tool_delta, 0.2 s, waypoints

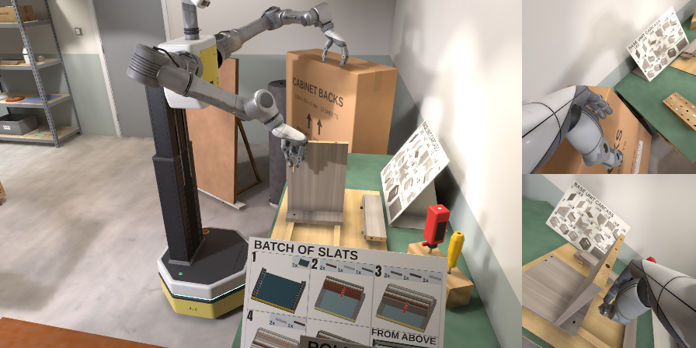R 95 531 1117, -1 100 -1, 98 0 -18, 0, tips 17 40 134, 17 60 136, 7 48 70, -11 45 62. L 339 341 1856, -17 99 4, -91 -17 38, 68, tips 12 -9 134, 25 -93 136, 7 -93 135, -11 -93 132. Base. Camera 1509, -1 45 89, 100 3 0

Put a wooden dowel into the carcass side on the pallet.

R502501554499500500501t500506498i501494498m500500501r500500500 L500500500500500500499t500500500i500500500m500500500r500500500 B500500500
